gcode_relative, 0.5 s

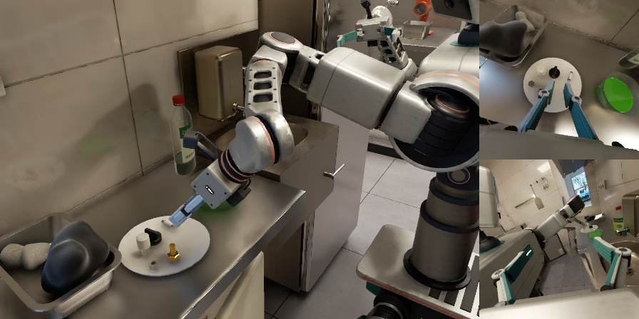R 366 -75 297, -21 98 -7, 97 19 -17, 144. L 434 670 93, 67 9 -74, 14 -99 0, 24. Camera -43 1116 550, 53 -71 -47, -81 -59 -3

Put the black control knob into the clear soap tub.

T2 G91 G1 X46.3 Y15.8 Z-4.8 A-0.2 B-0.4 C3.7 S21.4
